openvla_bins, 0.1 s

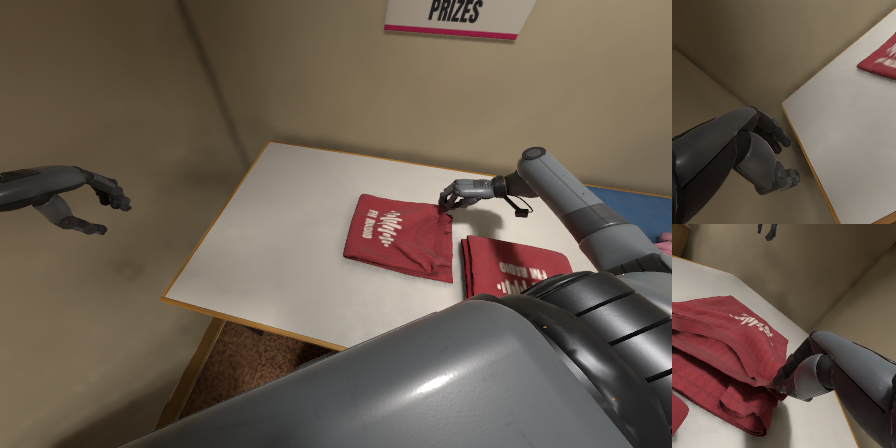R 359 -53 729, -33 47 82, -90 -41 -13, 0, tips 14 43 124, 23 46 124, 6 55 126, -13 48 121. L -414 -16 407, 0 50 87, -24 84 -48, 35, tips 17 -21 124, 26 -72 125, 6 -72 125, -15 -73 121. Base. Head -20 55. Camera 633, 0 -57 -82

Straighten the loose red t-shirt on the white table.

131 129 128 128 127 127 0 128 128 128 128 128 128 128 128 128 128 128 128 128 128 128 128 128 128 93 128 128 128 128 128 128 128 128 128 128 128 128 128 128 128 128 128
